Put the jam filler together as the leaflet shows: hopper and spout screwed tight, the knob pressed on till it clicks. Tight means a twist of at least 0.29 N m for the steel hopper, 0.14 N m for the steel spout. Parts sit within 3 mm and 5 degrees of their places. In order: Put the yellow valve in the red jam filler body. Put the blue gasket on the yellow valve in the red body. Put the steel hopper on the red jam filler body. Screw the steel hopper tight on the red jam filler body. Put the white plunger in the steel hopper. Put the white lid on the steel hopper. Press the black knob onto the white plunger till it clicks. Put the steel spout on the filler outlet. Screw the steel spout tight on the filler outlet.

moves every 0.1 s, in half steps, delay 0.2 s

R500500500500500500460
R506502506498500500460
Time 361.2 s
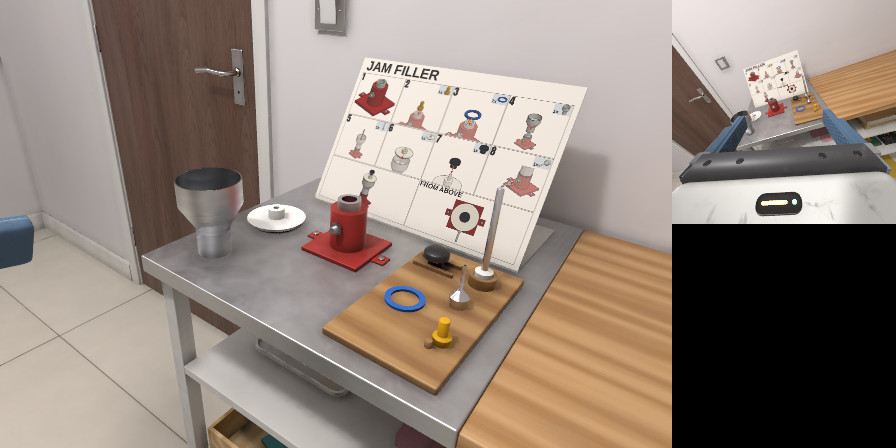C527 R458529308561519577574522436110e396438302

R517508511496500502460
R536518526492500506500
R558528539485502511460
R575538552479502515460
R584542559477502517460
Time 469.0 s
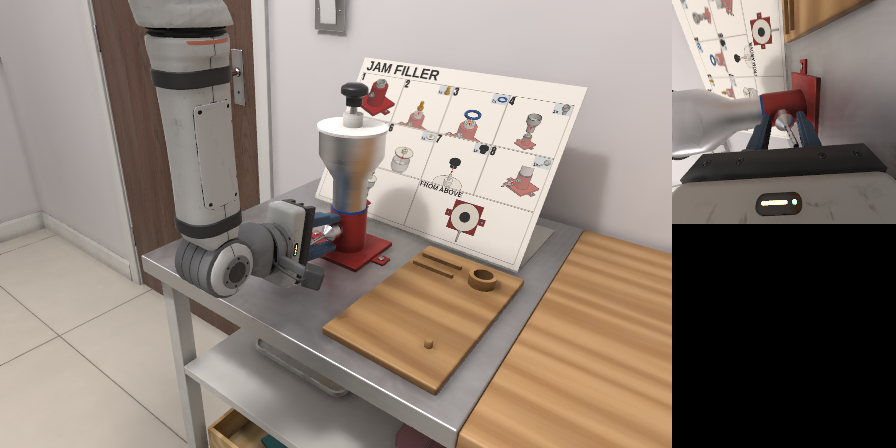C527 R504591417559521578504596471036e459487365

R500498500429476408500
R500498498429476408500
R500500500431474410500
R500500500431474410500
R500500500431474408500
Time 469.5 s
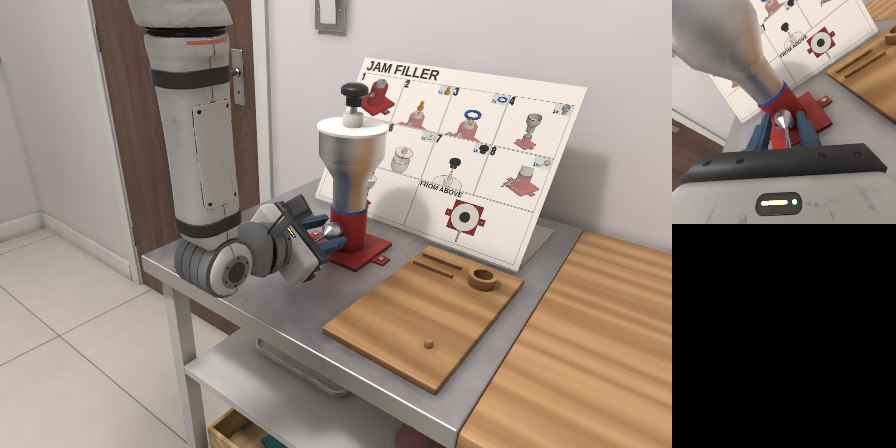C527 R505591417560521578571532437036e459486365

R498500500429474408500
R500500500429474410500
R500498500431476410500
R500498500431474410500
R498500500429474410500
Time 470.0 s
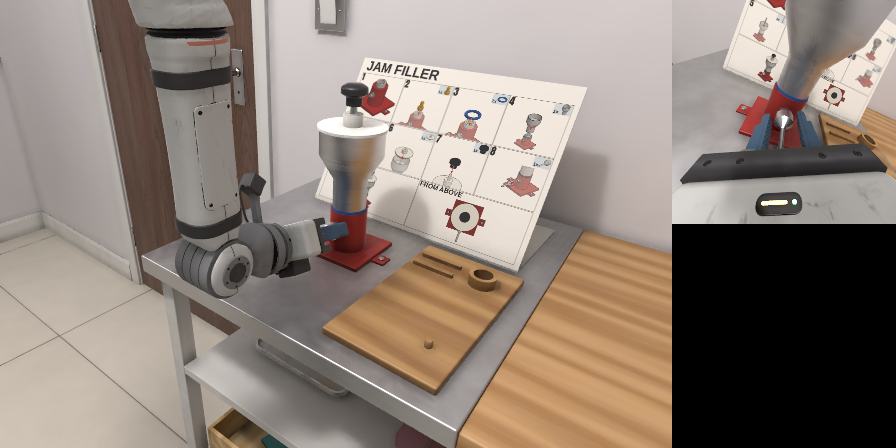C527 R505591417560521578569438463036e459487365

R500500500429474408500
R500500500431474408500
R500500500435476416487
R500500498457486444500
R498498500481494475500
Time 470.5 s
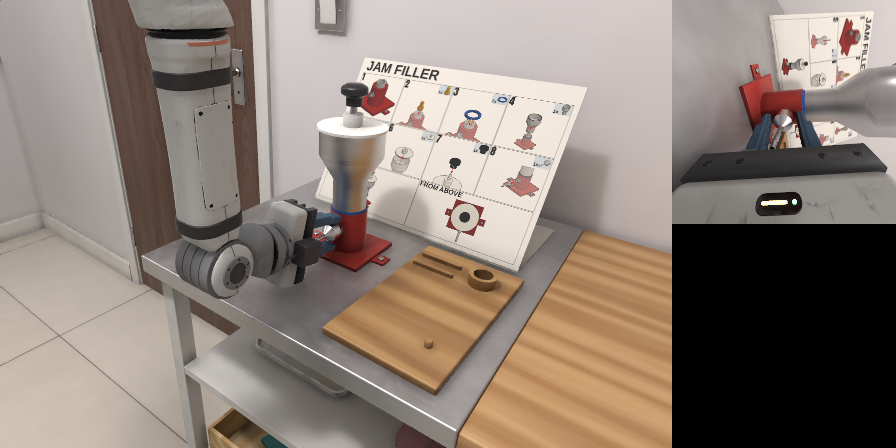C527 R505591417559521578503403524036e459487365

hold
R500500500502500504500
R500500500526508535500
R500500500552518567494
R500500500567526586500
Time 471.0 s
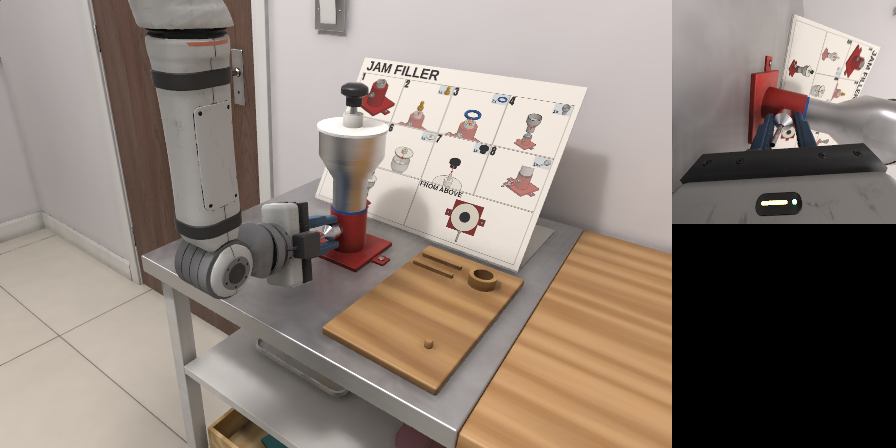C527 R504591416559521578499403526028e459487365

R500500500567526592500
R500498500569526592500
R500498500571526592500
R500498500571526590500
R500498500571524590500
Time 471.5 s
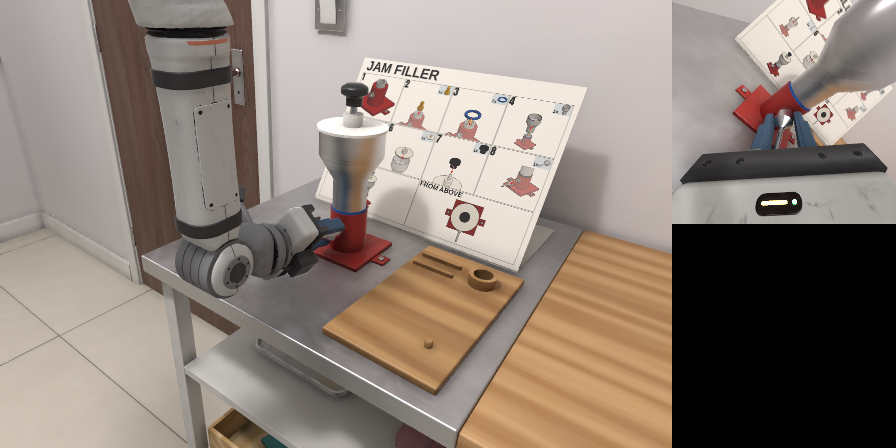C527 R504591416560521577568435466027e459487365

R502498500571524590500
R502500500571526592500
R502500500569526592500
R500500500569528592500
R500500500569528592500
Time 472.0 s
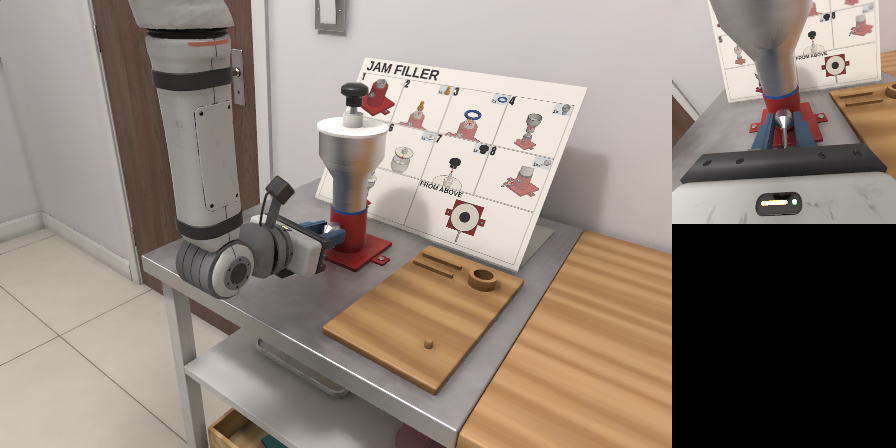C527 R504591417559521578573529438027e459487365

R500500500569528592500
R500500500569526590500
R500500500569526590500
R500500500569526592500
R500500500565524588514
